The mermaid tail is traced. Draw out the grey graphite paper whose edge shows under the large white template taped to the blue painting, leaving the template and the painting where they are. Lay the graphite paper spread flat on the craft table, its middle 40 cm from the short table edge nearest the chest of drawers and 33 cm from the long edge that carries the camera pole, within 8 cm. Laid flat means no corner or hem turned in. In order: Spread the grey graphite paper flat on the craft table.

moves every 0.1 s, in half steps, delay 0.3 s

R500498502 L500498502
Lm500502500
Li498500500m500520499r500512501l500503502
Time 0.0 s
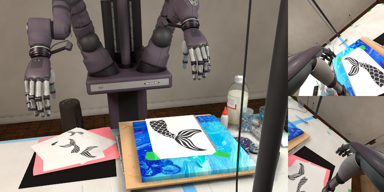C522 R421580444500600500514500401114t515476637i521609641m504609641r487610636l472611618e416477548 L540568480500600500486500599115t515524637i521391641m504391641r487390636l472389618e552473590

Li496500500m500553482r501549491l498528508
Li495500500m502565459r502571464l501567494
Li496500500m503549444r504559438l505575460
Lr502528451l507545439
Lr502505472l504511454
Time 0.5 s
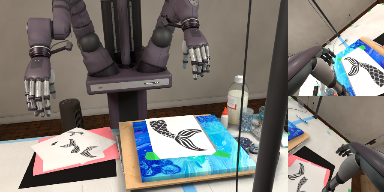C522 R421580444500600500514500401114t515476637i521609641m504609641r487610636l472611618e416477548 L540568480500600500486500599093t515525637i517391641m504444622r489441625l471423626e552473590

Lm500501495r500500491l502497480
Lm500500498r500500495l501499495
L500510502500504502500
L500530504502512504500l500500499
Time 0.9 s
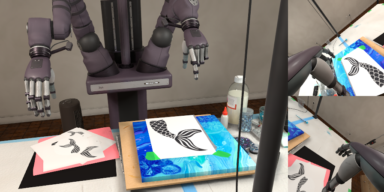C522 R421580444500600500514500401114t515476637i521609641m504609641r487610636l472611618e416477548 L540568480500600500486500599082t515525637i515391641m507465581r491468572l477468565e552473590

L502552506502522506500
L504570508502528508500
L508580510500532508500
L514588514496536510500
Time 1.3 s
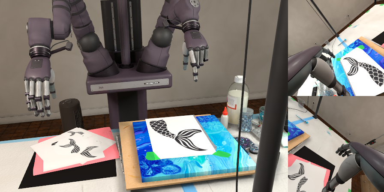C522 R421580444500600500514500401114t515476637i521609641m504609641r487610636l472611618e416477548 L540572480498600501491499600082t515525637i515391641m507465580r491468570l478468563e552473588

L520592518494536510500
L526594524492534508500
L532590528490530506500
L538588534488526504500
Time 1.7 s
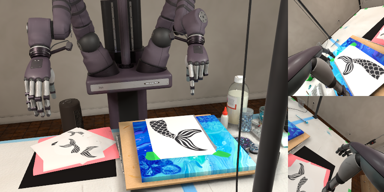C522 R421580444500600500514500401114t515476637i521609641m504609641r487610636l472611618e416477548 L542586481494600501511499599082t515525637i515391641m507465580r491468570l478468563e555476582

L542584539486522502500
L547582543488518498500
L549582545488516494500
L547584545490512492500
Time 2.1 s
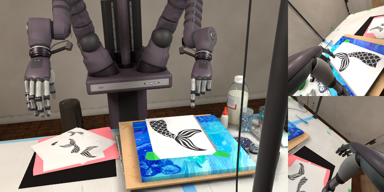C522 R421580444500600500514500401114t515476637i521609641m504609641r487610636l472611618e416477548 L548601486491600497527506596082t515525637i515391641m507465580r491468570l478468563e558479575

L541584544492510492500
L534578540494506494500
L526560530496504494500
L514534518
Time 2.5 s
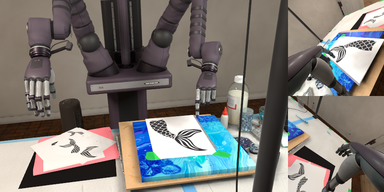C522 R421580444500600500514500401114t515476637i521609641m504609641r487610636l472611618e416477548 L555615493494599491535511593082t515525637i515391641m507465580r491468570l478468563e561483568

hold
hold
hold
hold
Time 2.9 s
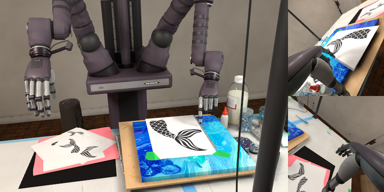C522 R421580444500600500514500401114t515476637i521609641m504609641r487610636l472611618e416477548 L559623496496599489537511592082t515525637i515391641m507465580r491468570l478468563e563487563

L500498502
hold
L500502502
L500504502
L500508502
L500506502
L500508502
L500506502
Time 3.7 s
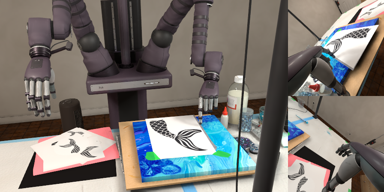C522 R421580444500600500514500401114t515476637i521609641m504609641r487610636l472611618e416477548 L559623496496599490537511592082t515525637i515391641m507465580r491468570l478468563e563487562

L500508502
L500508502
L500510502
L500498502500500500500
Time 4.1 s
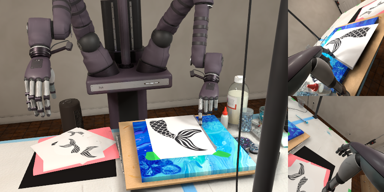C522 R421580444500600500514500401114t515476637i521609641m504609641r487610636l472611618e416477548 L559625496496599489537511592082t515525637i515390641m507465580r491468570l478468563e563488561

hold
hold
Li500501501
hold
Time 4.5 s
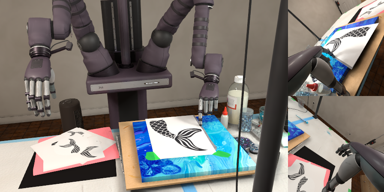C522 R421580444500600500514500401114t515476637i521609641m504609641r487610636l472611618e416477548 L559625496496599488537513592083t515525637i515390640m507465580r491468570l478468563e563488561

hold
Li500501500
L500500508500504500500
L502500516500508500500i500501500
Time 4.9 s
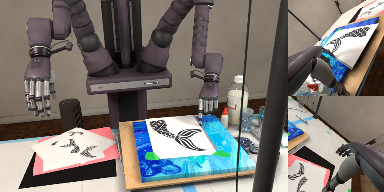C522 R421580444500600500514500401114t515476637i521609641m504609641r487610636l472611618e416477548 L559625496496599489537512592082t515525637i515390641m507465580r491468570l478468563e563488561

L504500524500510500500
L506500528502512500500i500502500
L508500530502514500500
L508500532500514500500
L510500532500514500500
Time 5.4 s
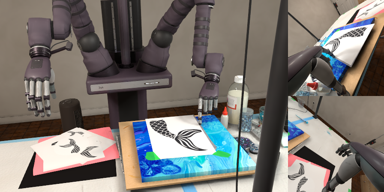C522 R421580444500600500514500401114t515476637i521609641m504609641r487610636l472611618e416477548 L560625499495599489541512590083t515525637i515390640m507465580r491468570l478468563e565488563

L510500530500514500500i501503501
L510500530502514500500
L510500530502514500500
L510500530500514500500
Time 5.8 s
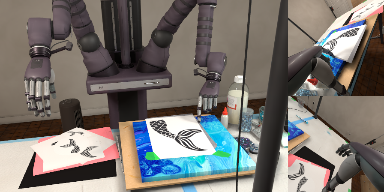C522 R421580444500600500514500401114t515476637i521609641m504609641r487610636l472611618e416477548 L561625504494599489549512587082t515525637i515390640m507465580r491468570l478468563e568488566

L512500530500514500500i500503501
L512500528500512500500
L510500526502510500500
L506490518502508500500
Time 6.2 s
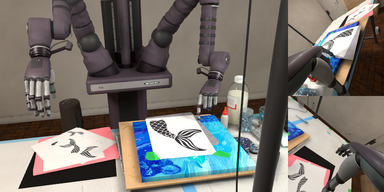C522 R421580444500600500514500401114t515476637i521609641m504609641r487610636l472611618e416477548 L563625508494599490555512582082t515525637i515390640m507465580r491468570l478468563e570488569

L502478512
L500476506
Li500499500
Li500498499
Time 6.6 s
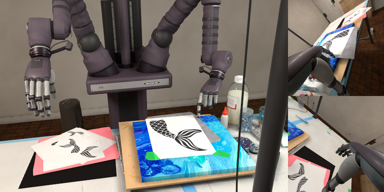C522 R421580444500600500514500401114t515476637i521609641m504609641r487610636l472611618e416477548 L564624512493599491559512580081t515525637i515393641m507465580r491468570l478468563e570488571

L500498502
hold
hold
hold
Li501500500m499499507r500500502
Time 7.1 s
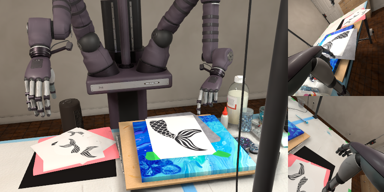C522 R421580444500600500514500401114t515476637i521609641m504609641r487610636l472611618e416477548 L565622512493599491560512579082t515525637i515391640m507465580r491468570l478468563e570487573

Li503500500m498492529r500501518l500504510
Li505500500m497466552r497477552l497497540
Lm499431550r496438561l493463560
Lm501445528r497425542l489428545
Li501500500m499467508r500454513l495430516
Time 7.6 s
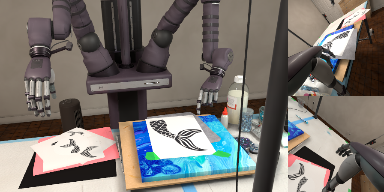C522 R421580444500600500514500401114t515476637i521609641m504609641r487610636l472611618e416477548 L565622512493599491560512579086t515525637i518391640m505456612r491468594l480472578e570487573

Lm499485500r501482500l502461496
Lr500491499l504487495
L498498502498500502500t500493502i500509500m500510499r499507499l504503499
L496500506492498506500t500489502i500513500m500511499l503511499
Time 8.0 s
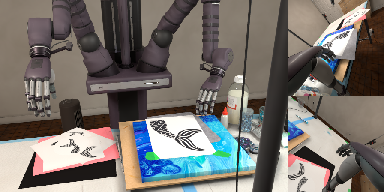C522 R421580444500600500514500401114t515476637i521609641m504609641r487610636l472611618e416477548 L565622512493599491560512579115t515525637i521391640m504397642r488399637l469397622e570487573

L494502512484498510500t500487501i500513500m500511499r500511500l501511500
L490506518474498516500t500487500i500513500m500512500r500512500l500510499
L488510522466498522500t500487500i500513500m500512500r500512500l500511500
L488512524462496524500t500486500i500512500m500512500r500512500l500511500
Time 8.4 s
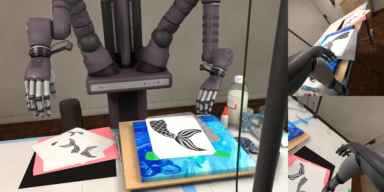C522 R421580444500600500514500401114t515476637i521609641m504609641r487610636l472611618e416477548 L564622512490599487559516579095t515514639i521403640m504404640r487405636l473406621e571487573

L488512524460496526500t500488500i500512500m500512500r500512500l500512500
L486512526460496526500t500489500i500512500m500512500r500512500l500511500
L486512526460496526500t500491500i500512500m500512500r500511500l500510500
L486514524460496526500t500493500i500505500m500505500r500505500l500505500
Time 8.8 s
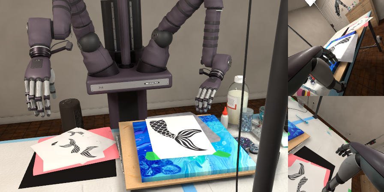C522 R421580444500600500514500401114t515476637i521609641m504609641r487610636l472611618e416477548 L561623515478592468554539575063t515497639i521419640m504420640r487420636l473419621e577493570

L486514524460496526500t500495500i500505500m500504500r500503500l500503500
L484514524460496526500t500504500i500501500m500501500
L484514524458496529500t500503500i500503500m500502500
L482516522458496529500t500499500
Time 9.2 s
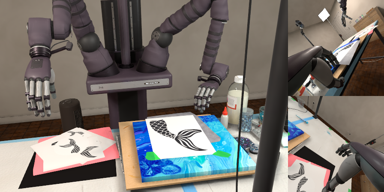C522 R421580444500600500514500401114t515476637i521609641m504609641r487610636l472611618e416477548 L559625518466578448545562564042t515487639i521429640m504430640r487430636l473428621e588506567

L484516522458496529500t500497500
L482516522460496526500t500496500
L482516522460496526500i500501500m500501500
L482514518464496524500i501500500m500500501e538610526
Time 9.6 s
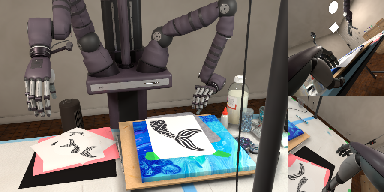C522 R421580444500600500514500401114t515476637i521609641m504609641r487610636l472611618e416477548 L556626520457558431532581548041t515488639i521432640m504432640r487431636l473429621e598524567

L480512508470498520500t500497500i500501500m500501500e532596536
L478506488480498514500t499498500i500499500m500499500e524566538
L474502470e516540532
L474498460
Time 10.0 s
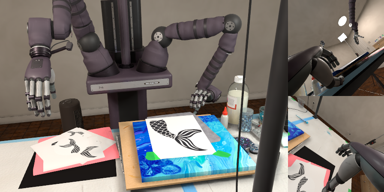C522 R421580444500600500514500401114t515476637i521609641m504609641r487610636l472611618e416477548 L553628522452536420519593531038t516485640i521433640m504433641r487431636l473429621e605543571

L476496464t500495500i500505500m500505500r500505500l500505500
L484492478i500505500
L492490490i500505500m500505500r500505500l500505500
L498488498t500496500i500505500m500505500r500505500l500505500
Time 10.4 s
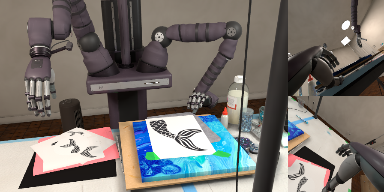C522 R421580444500600500514500401114t515476637i521609641m504609641r487610636l472611618e416477548 L549628517451531419515595527035t515483640i521433640m504433641r487432636l473430621e607548574

L498486500t500496500i500505500m500505500r500505500l500505500
L498484502t500496500i500505500m500505500r500505500l500505500
L498484502t500496500i500505500m500505500r500505500l500506500
L500486502t500496500i500505500m500505500r500505500l500506500
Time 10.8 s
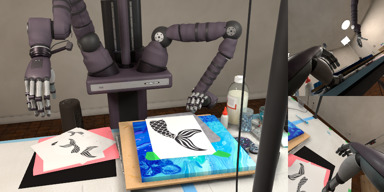C522 R421580444500600500514500401114t515476637i521609641m504609641r487610636l472611618e416477548 L548626516451531419515595527022t515477640i521440640m504440641r487440636l473437621e606546573

L498490502t500496500i500505500m500505500r500505500l500506500
L498492502t500496500i500505500m500505500r500505500l500506500
L498494502t500495500i500505500m500505500r500505500l500506500
Lt500495500i500505500m500505500r500505500l500506500
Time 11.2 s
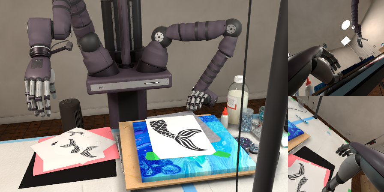C522 R421580444500600500514500401114t515476637i521609641m504609641r487610636l472611618e416477548 L548624516451531419515595527011t515472640i521447641m504446641r487446636l473445621e606544573

L500496500t500495500i500505500m500505500r500505500l500506500
Lt500495500i500505500m500505500r500505500l500505500
Lt500495500i500505500m500506500r500505500
Lt500493499i500506499r500504500
